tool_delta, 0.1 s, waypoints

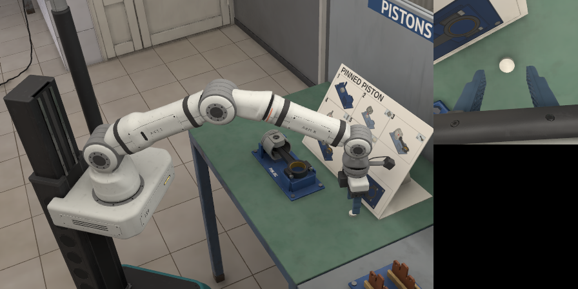R 280 1088 1082, 1 100 1, 3 1 -100, 50. Camera 1136, -6 61 79, 99 10 0

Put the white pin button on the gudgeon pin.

R499500508500500500486
